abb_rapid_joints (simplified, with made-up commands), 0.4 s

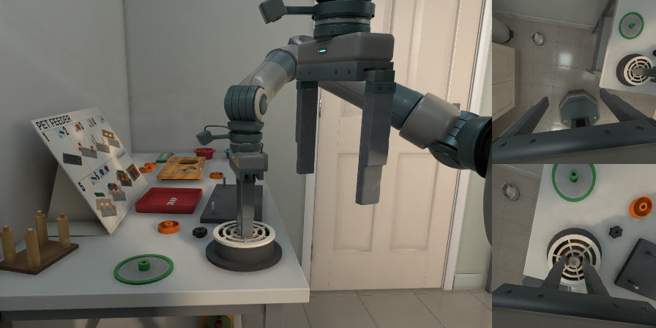R joints -49 134 45 108 -67 70 -124, 570 -315 63, 0 0 -100, -15 -99 0, 42. L joints 119 13 -90 85 -62 98 -105, 562 -12 248, 0 0 -100, 0 -100 0, 128. Torso joints 543. Camera 816 370 366, -33 -92 -22, -94 34 1
T_ROB_R: MoveAbsJ [-49.4,134.5,45.0,108.1,-67.2,70.0,-124.1], v10, fine, tool0;
T_ROB_R: g_MoveTo 42.0;
T_ROB_L: MoveAbsJ [119.2,12.6,-90.1,85.2,-62.1,98.3,-105.3], v10, fine, tool0;
T_ROB_L: g_MoveTo 128.0;
Set_torso [543.1];

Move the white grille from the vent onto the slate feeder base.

T_ROB_R: MoveAbsJ [-49.4,134.4,45.0,107.9,-67.0,70.1,-124.4], v10, fine, tool0;
T_ROB_R: g_MoveTo 21.0;
